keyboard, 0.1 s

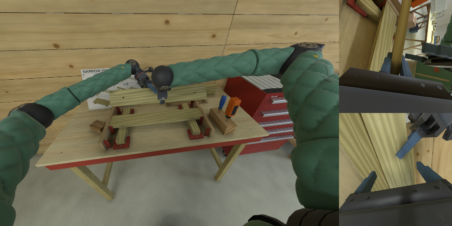R -49 320 566, -11 71 70, -11 -71 70, 110. L -87 346 618, 68 57 -47, 11 -70 -70, 21. Base. Head -9 39. Camera 551, 0 64 77, 100 0 0

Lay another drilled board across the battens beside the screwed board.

R> d1 f1 L> x21
